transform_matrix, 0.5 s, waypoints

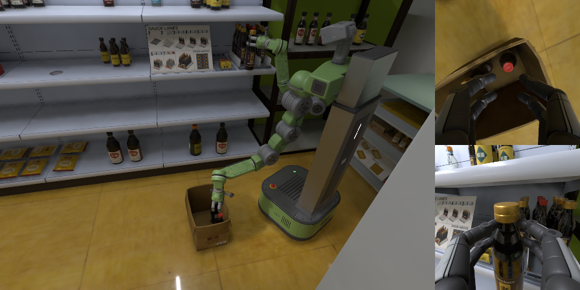R 619 2 1131, 99 -14 -4, -14 -99 -1, 24, tips 18 -20 144, 18 20 145, -18 32 146, -18 -31 146. L 199 591 328, 0 0 -100, -61 79 0, 39, tips 18 27 147, 18 -27 147, -18 -27 147, -18 27 147. Base. Camera -497 1189 1489, 61 -51 -60, -62 -78 3
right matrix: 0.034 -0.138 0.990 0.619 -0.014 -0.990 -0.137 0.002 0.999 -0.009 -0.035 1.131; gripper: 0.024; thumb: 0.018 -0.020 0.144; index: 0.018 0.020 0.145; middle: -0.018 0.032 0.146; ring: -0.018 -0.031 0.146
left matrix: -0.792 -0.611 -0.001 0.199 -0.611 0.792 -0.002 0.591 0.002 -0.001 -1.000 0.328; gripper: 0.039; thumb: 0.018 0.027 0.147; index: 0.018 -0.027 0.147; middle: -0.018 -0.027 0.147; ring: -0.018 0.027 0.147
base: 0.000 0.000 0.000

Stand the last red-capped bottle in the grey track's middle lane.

right matrix: 0.010 -0.177 0.984 0.681 -0.009 -0.984 -0.177 -0.029 1.000 -0.008 -0.012 1.134; gripper: 0.009; thumb: 0.018 0.007 0.131; index: 0.017 -0.022 0.121; middle: -0.019 -0.020 0.118; ring: -0.019 0.020 0.117
left matrix: -0.792 -0.611 0.000 0.199 -0.611 0.792 -0.002 0.592 0.001 -0.002 -1.000 0.274; thumb: 0.018 0.028 0.147; index: 0.018 -0.028 0.147; ring: -0.018 0.028 0.147
